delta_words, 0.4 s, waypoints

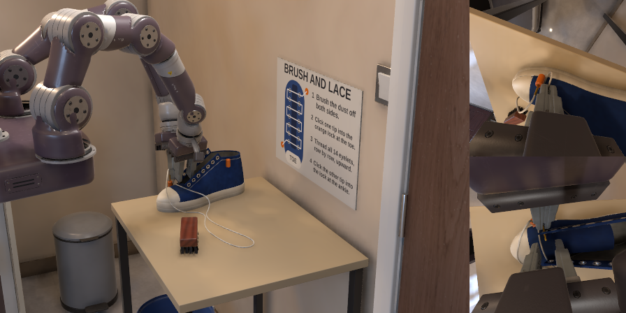R -147 691 1732, -15 94 31, 85 -4 52, 26. L -176 711 1776, 6 92 -38, 85 14 50, 2. Base. Camera 782, 0 35 94, 100 1 0

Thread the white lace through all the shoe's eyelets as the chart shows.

R left 1 down 2 away 1 tipaway 0 L right 1 tipnear 1 tipright 1 close 2 B500500500
